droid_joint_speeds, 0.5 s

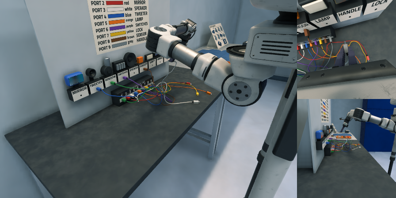R joints 0 106 90 88 -79 -90 -87, 733 -394 194, 46 0 -89, -1 -100 -1, 12. Torso joints 645. Base. Camera 159 556 497, 56 -68 -47, -78 -62 -4

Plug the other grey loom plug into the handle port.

[0.19, -0.13, 0.09, -0.45, 0.11, 0.12, 0.24, 1.00, 0.000, 0.000, 0.000, 0.000]
